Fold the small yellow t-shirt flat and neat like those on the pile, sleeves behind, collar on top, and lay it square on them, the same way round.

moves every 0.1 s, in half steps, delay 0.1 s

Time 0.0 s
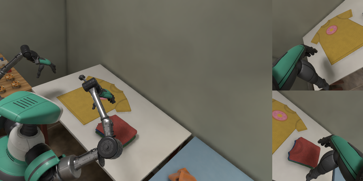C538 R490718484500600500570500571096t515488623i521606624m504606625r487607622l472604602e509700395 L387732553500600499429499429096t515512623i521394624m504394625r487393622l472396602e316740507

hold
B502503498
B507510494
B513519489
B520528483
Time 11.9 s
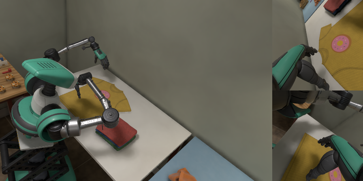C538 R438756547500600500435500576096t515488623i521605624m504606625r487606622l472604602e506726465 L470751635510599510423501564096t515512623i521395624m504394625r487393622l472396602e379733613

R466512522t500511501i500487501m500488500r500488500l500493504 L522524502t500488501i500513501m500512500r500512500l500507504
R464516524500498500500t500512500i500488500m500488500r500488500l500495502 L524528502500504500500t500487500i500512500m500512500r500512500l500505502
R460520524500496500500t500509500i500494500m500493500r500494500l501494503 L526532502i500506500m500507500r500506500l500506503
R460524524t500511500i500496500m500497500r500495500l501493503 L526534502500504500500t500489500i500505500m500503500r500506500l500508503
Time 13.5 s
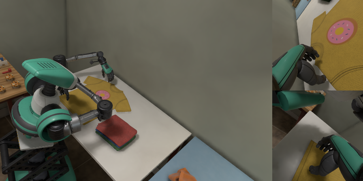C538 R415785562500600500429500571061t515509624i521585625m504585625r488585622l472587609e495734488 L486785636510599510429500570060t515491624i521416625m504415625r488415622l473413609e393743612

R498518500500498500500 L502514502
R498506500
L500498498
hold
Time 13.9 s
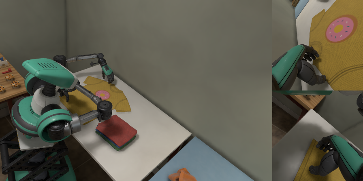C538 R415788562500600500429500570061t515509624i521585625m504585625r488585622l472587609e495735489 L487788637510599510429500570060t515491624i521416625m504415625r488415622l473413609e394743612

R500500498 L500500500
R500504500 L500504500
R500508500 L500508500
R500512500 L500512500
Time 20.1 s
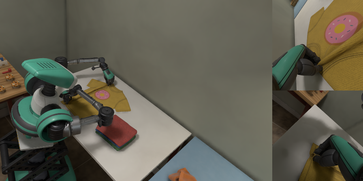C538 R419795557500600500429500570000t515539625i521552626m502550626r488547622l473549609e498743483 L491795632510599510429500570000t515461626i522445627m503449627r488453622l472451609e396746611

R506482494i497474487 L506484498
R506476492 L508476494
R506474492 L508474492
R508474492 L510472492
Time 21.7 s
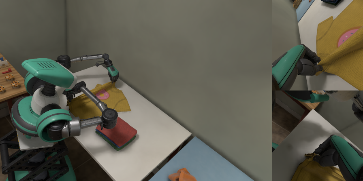C538 R427780549500600500429500570000t515540625i522552626m502550626r488547622l473549609e504736473 L499780624510599510429500570000t515461626i522445627m503449627r488453622l472451609e402740610

hold
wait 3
R504492496 L504492496
R508484492 L508484490
R512478488 L514478488
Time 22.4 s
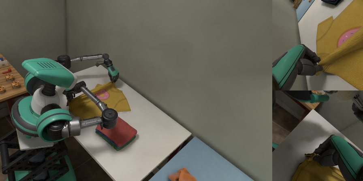C538 R427779549500600500429500570000t515540625i522552626m502550626r488547622l473549609e504736473 L500780624510599510429500570000t515461626i522445627m503449627r488453622l472451609e402740610

R514476484 L516476486
R516474484 L516472484
R516472484 L516470484
R516470482 L518468482
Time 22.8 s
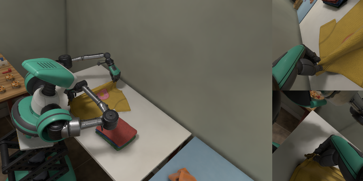C538 R430774546500600500429500570000t515540625i522552626m502550626r488547622l473549609e505734469 L503775621510599510429500570000t515461626i522445627m503449627r488453622l472451609e405739609

R518468480 L518468482
R520468480 L520468482
R520466482 L520466482
R518466482 L520466480
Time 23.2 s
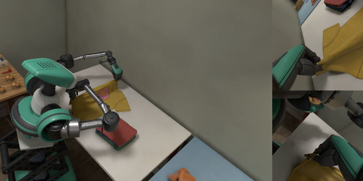C538 R434768542500600500429500570000t515540625i522552626m502550626r488547622l473549609e507732463 L506768617510599510429500570000t515461626i522445627m503449627r488453622l472451609e409736608

R518468482 L520466480
R518470482 L518468482
R518472482 L516470484
R514472484 L516472484e518480492
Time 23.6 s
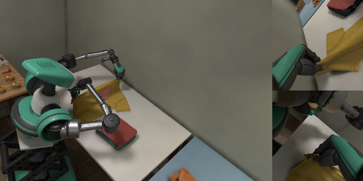C538 R438761538500600500429500570000t515540625i522552626m502550626r488547622l473549609e508731459 L511761613510599510429500570000t515461626i522445627m503449627r488453622l472451609e413733606

R514474486e502488482 L514474486e516480492
R512478488 L512478488
R510482490 L510480490
R504490494 L506490494
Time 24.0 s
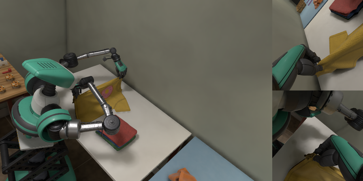C538 R441755535500600500429500570000t515540625i522552626m502550626r488547622l473549609e508729455 L514755610510599510429499570000t515461626i522445627m503449627r488453622l472451609e417729604

R502496498
hold
hold
hold
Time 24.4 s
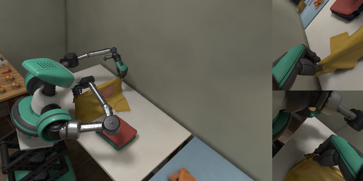C538 R442754534500600500429500570000t515540625i522552626m502550626r488547622l473549609e508729454 L514754609510599510429500570000t515461626i522445627m503449627r488453622l472451609e418729603

hold
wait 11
R498508500 L498506502498500498500
R496516502498500498500 L496516504496500496500
R494522504496500496500 L494522504496500496500
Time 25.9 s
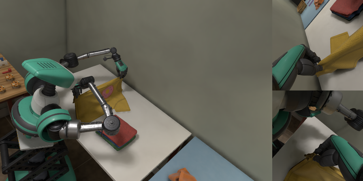C538 R442756534500600500429500570000t515540625i522552626m502550626r488547622l473549609e508729454 L514755610510599509429501570000t515461626i522445627m503449627r488453622l472451609e417729603

R492524506 L492524506496502496500
R492526506496502496500 L492526508496502494500
R490524508496502496500 L490526510494502494500
R486524512496500496500 L486524514494500494500
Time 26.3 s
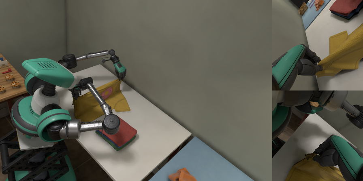C538 R441761536503600497429505571000t515540625i522552626m502550626r488547622l473549609e508730457 L513761611514599506430506571000t515461626i522445627m503449627r488453622l472451609e414733606

R480524514496500496500 L482524516494500494500
R478522518496500496500 L478522520494502494500
R476520522496500496500 L476522522494502494500
R474520524496500494500e486488540 L474522524494500494500
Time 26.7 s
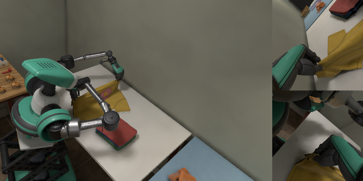C538 R437766539506600493429509570000t515540625i522552626m502550626r488547622l473549609e507730463 L509766615518598501431512571000t515461626i522445627m503449627r488453622l472451609e409738608

R474522522e484488538 L474520524494500494500
R476520522498500496500 L474520522494502494500
R478520520496500496500 L476520520494502494500e476510506
R478518518496500494500 L478520520494502494500
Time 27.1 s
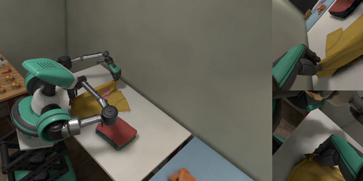C538 R432771544509599490430513570000t515540625i522552626m502550626r488547622l473549609e504728471 L504771619523597496432519571000t515461626i522445627m503449627r488453622l472451609e404742610

R478516518 L480518520496502494500
R480516516498500496500 L480516518496500494500
R484516514496500496500 L482514516496500494500
R486512512 L486512514496500496500
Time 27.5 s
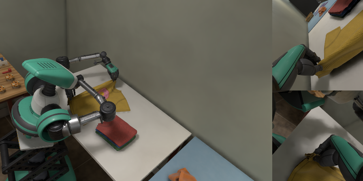C538 R428775548512598488430518569000t515540625i522552626m502550626r488547622l473549609e500727479 L500774623527596492434525571000t515461626i522445627m503449627r488453622l472451609e399744611

R488508510498500498500 L488510512496500498500
R492504506 L492504506
hold
hold
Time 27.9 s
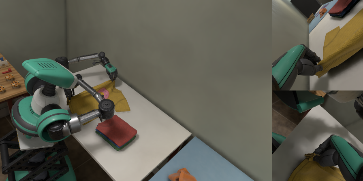C538 R426776550514598486430520569000t515540625i522552626m502550626r488547622l473549609e498727483 L498776626529595490434527570000t515461626i522445627m503449627r488453622l472451609e398745611

hold
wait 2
R494504504 L496504504498502498500
R490510508498500498500 L492510508498502496500
R486514510498500496500 L488514512498500496500
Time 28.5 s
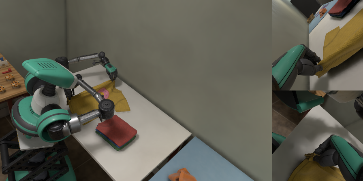C538 R425776550514598486430519569000t515540625i522552626m502550626r488547622l473549609e497727483 L498776626529595490435528570000t515461626i522445627m503449627r488453622l472451609e398746611

R486514512498500496500 L484514514496500496500
R484516514496500496500 L482516514496500496500
R482518516496500496500 L482518516496500494500
R480520518498500496500 L482520518494502494500
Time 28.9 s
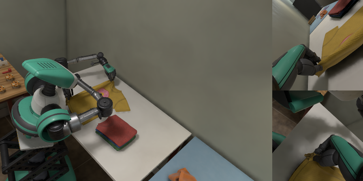C538 R423780553516597484431523568000t515540625i522552626m502550626r488547622l473549609e494728488 L495780628532594487436531570000t515461626i522445627m503448627r488453622l472451609e396748611

R478520518498500496500 L480520520494502494500
R478520518496500496500 L478520518496502496500
R478520518e474500526 L478520520496500496500i497526487
R478520520498500498500e474498524 L478522520496500496500
